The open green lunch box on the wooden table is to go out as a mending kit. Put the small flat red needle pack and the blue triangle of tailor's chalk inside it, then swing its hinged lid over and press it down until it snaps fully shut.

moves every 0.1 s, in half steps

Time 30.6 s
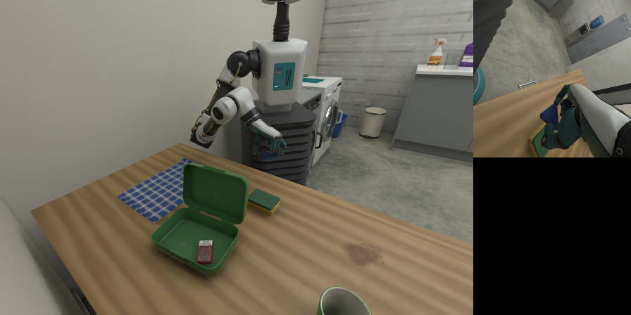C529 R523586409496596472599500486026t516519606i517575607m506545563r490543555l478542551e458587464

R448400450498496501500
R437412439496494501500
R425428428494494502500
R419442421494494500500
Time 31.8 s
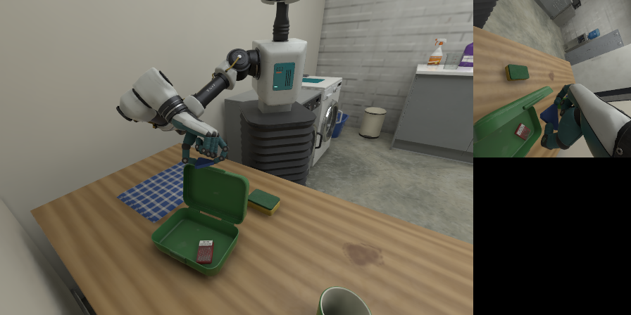C529 R476569363501593463600499500026t516519606i517575607m506545563r490543555l478542551e445561443

R454552455
R456560456496496501500
R460572462496496501500t499503500
R464582469
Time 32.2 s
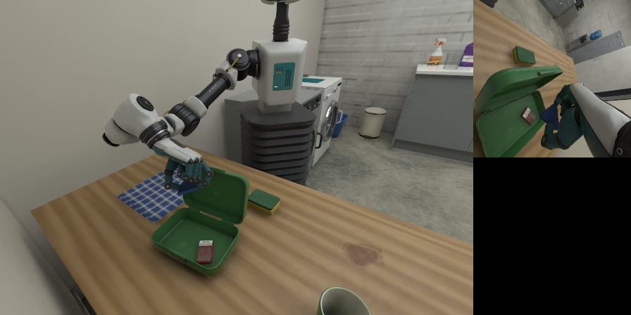C529 R466582353502592461600500503026t516519606i517575607m506545563r490543555l478542551e449562440

R473588477496498501500
R483588484
R491574492
R497552497
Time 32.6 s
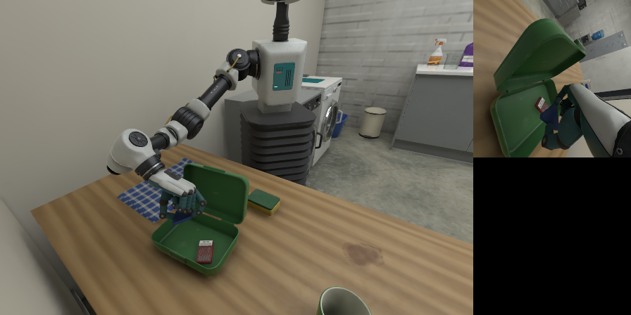C529 R461601349502592460600499504026t515519607i517574607m506545563r490543555l478542551e452564438

R499526502
R501508504
hold
hold
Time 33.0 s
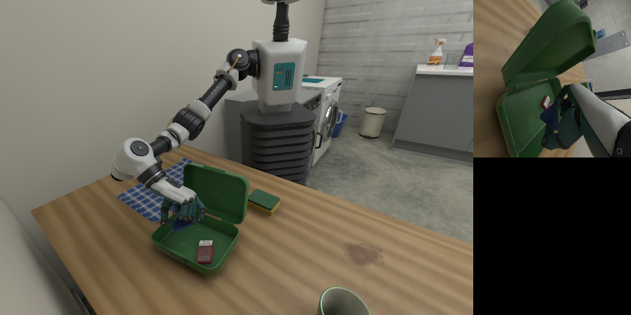C529 R461605349502591460600500504026t515519607i517574607m506545563r490543555l478542551e453565439

hold
R502516501
R502536501
R503552503
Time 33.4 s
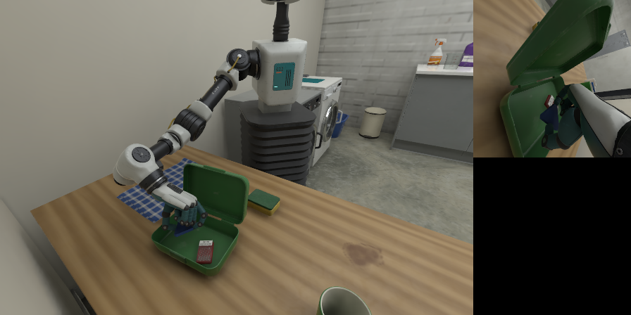C529 R461610349502592460600500504026t515519607i517574607m506545563r490543555l478542551e454566438

R503554503
R503546503
R502534501i500496499
R502516501t500501500i500499500
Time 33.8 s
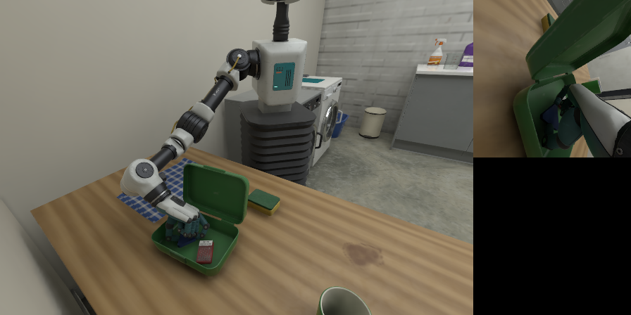C529 R461620349502592460600500504026t515519607i516575607m506545563r490543555l478542551e456568438

Rt500499500i500501500
R501496504t499497501i500503500
Rt499495502i499504501
hold
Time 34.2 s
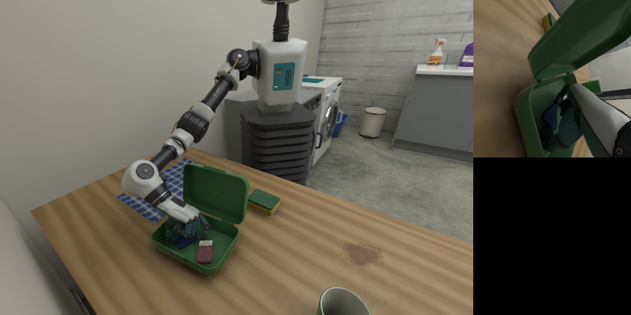C529 R461620349502591460600500504031t514515608i516578608m506545563r490543555l478542551e457568438

Rt500497502i500502501
hold
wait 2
R501476502t501498502
R501452502
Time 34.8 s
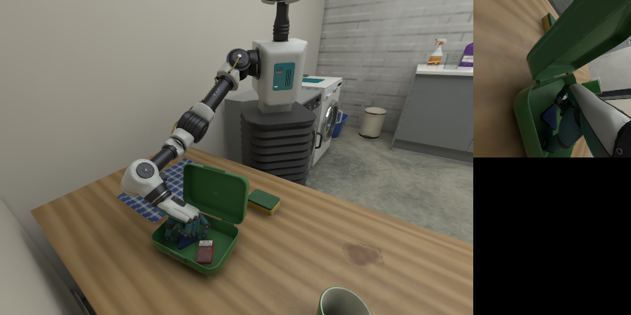C529 R461619349501592460600500504033t514514610i516579609m506545563r490543555l478542551e456568438

R502428501t501500500i500500501m500499503r500498502l500499502
R503414503t501505496i500494499m500499511r500497511l501497509
R505398505t502512496i501488499
R506388507
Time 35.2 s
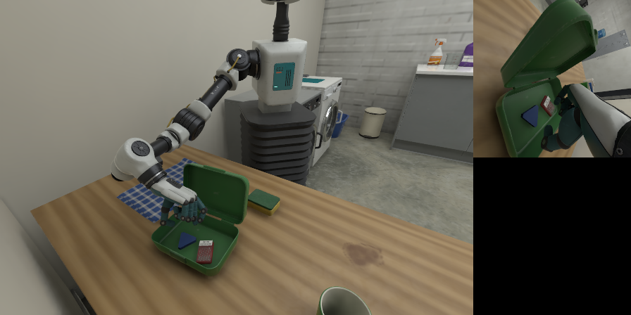C529 R461602349501591459600500504025t516518608i516574608m506543572r490540564l479539558e453565439

R512382513499502498500t502510499r500500502
R518378520501504496500t501506500
R528382532502508493500t499497499i500498499m500500499r500500499l500500499
R536390540502510491500t499496500i500497500m500500501r500500499l500500499
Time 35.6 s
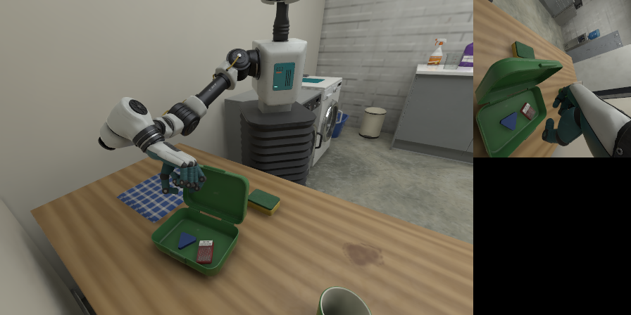C529 R465578353502592460600498501014t517527607i517567608m506544574r490540566l479539560e448560439

R548398553501512489500t500501500m500500501r500501500l501500500
R557412563501514487500t501503500m500500501r500500501l500500501
R566436573502518485500t501504500i500499500
R573458581502520485500t500501499i500498499l500500499
